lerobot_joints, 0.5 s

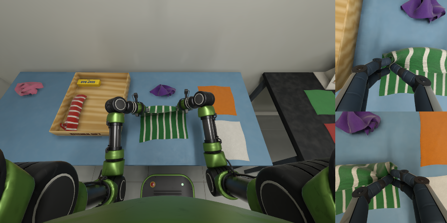R joints -8 3 109 36 -87 93, 545 -100 140, 37 -2 -93, 4 -100 4, 0, tips 0 -5 142, 12 7 145, -12 7 145. L joints 2 -3 114 42 -89 91, 520 157 139, 37 -2 -93, 5 -100 4, 0, tips 0 7 143, 12 -9 145, -12 -9 145. Torso joints 691. Base. Head 0 60. Camera 99 0 880, 49 0 -87, 0 -100 0
{"right_j1.pos": -8.0, "right_j2.pos": 2.5, "right_j3.pos": 109.0, "right_j4.pos": 35.8, "right_j5.pos": -87.1, "right_j6.pos": 93.3, "right_grip.pos": 0, "right_thumb_x.pos": 0.0, "right_thumb_y.pos": -5.0, "right_thumb_z.pos": 142.1, "right_index_x.pos": 11.5, "right_index_y.pos": 7.2, "right_index_z.pos": 144.8, "right_middle_x.pos": -11.5, "right_middle_y.pos": 7.0, "right_middle_z.pos": 145.1, "left_j1.pos": 1.8, "left_j2.pos": -2.7, "left_j3.pos": 113.8, "left_j4.pos": 41.7, "left_j5.pos": -88.6, "left_j6.pos": 90.8, "left_grip.pos": 0, "left_thumb_x.pos": 0.0, "left_thumb_y.pos": 6.7, "left_thumb_z.pos": 142.5, "left_index_x.pos": 11.5, "left_index_y.pos": -9.0, "left_index_z.pos": 144.9, "left_middle_x.pos": -11.5, "left_middle_y.pos": -8.6, "left_middle_z.pos": 145.0, "t1.pos": 691.4, "forward.pos": 0.0, "left.pos": 0.0, "turn_left.pos": 0.0, "pan.pos": 0.0, "tilt.pos": 60.3}

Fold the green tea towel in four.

{"right_j1.pos": -8.7, "right_j2.pos": -4.5, "right_j3.pos": 112.4, "right_j4.pos": 36.0, "right_j5.pos": -86.1, "right_j6.pos": 93.5, "right_grip.pos": 0, "right_thumb_x.pos": 0.0, "right_thumb_y.pos": -1.8, "right_thumb_z.pos": 140.7, "right_index_x.pos": 11.5, "right_index_y.pos": 3.0, "right_index_z.pos": 142.9, "right_middle_x.pos": -11.5, "right_middle_y.pos": 3.5, "right_middle_z.pos": 143.8, "left_j1.pos": 1.5, "left_j2.pos": -10.3, "left_j3.pos": 117.3, "left_j4.pos": 41.3, "left_j5.pos": -87.6, "left_j6.pos": 90.1, "left_grip.pos": 0, "left_thumb_x.pos": 0.0, "left_thumb_y.pos": 3.2, "left_thumb_z.pos": 141.1, "left_index_x.pos": 11.5, "left_index_y.pos": -4.5, "left_index_z.pos": 143.0, "left_middle_x.pos": -11.5, "left_middle_y.pos": -4.3, "left_middle_z.pos": 143.1, "t1.pos": 691.4, "forward.pos": 0.1, "left.pos": 0.1, "turn_left.pos": 0.0, "pan.pos": -0.1, "tilt.pos": 60.2}
